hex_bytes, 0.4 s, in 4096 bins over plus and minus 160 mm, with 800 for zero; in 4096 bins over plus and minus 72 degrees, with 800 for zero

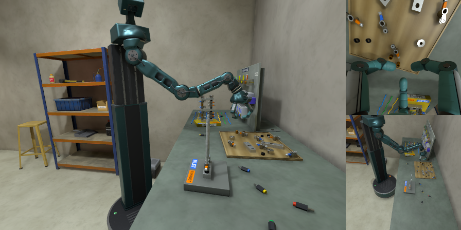R 373 227 925, 0 100 -1, -94 1 34, 37, tips 0 -27 136, 23 13 136, -24 14 136. Base. Camera 342, -1 20 98, 100 3 0

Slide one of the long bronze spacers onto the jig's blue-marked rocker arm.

5FA822B5F7FB7FF773C03800800800800800800800800800800800800
